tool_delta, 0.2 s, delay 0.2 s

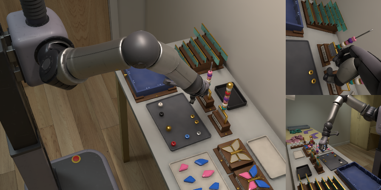R 192 983 861, 0 100 0, 58 0 82, 11, tips 15 23 90, 14 57 92, 6 36 62, -8 34 55. Base. Camera 1088, 0 75 67, 100 0 0

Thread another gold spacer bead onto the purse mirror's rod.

R500495534500500460499t500500500i500500500m500500500r500500499 B500500500
